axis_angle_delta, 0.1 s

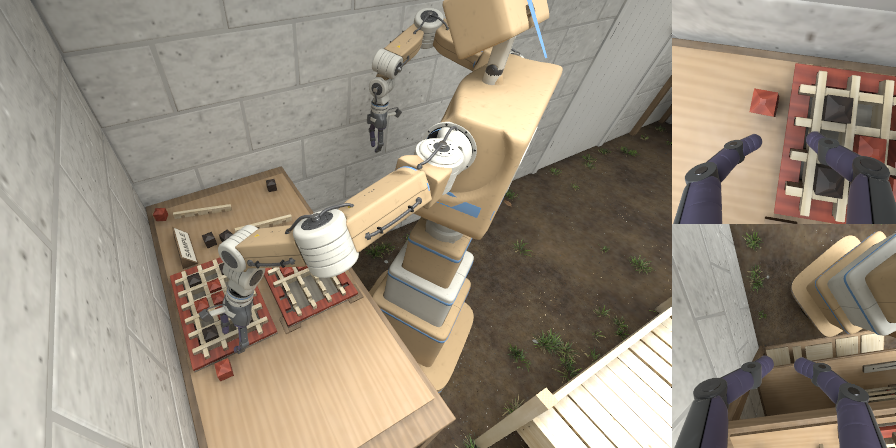R 360 -136 981, 0 0 -100, -76 65 0, 20, tips 0 -19 146, 0 18 147. L 306 690 895, 10 33 -94, 95 -31 0, 45, tips 0 31 146, 0 -30 146. Base. Camera -111 870 1718, 37 -58 -73, -84 -55 1

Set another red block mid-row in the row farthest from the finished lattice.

right position: 0.0 0.0 0.0; gripper: 2.1; thumb: 0.0 0.0 0.0; index: 0.0 0.0 0.0
left position: -0.6 3.2 -0.4; rotation: 0.29 -0.12 -0.95 8.4; gripper: 4.5; thumb: 0.0 0.0 0.0; index: 0.0 0.0 0.0
base: 0.0 0.0 0.0
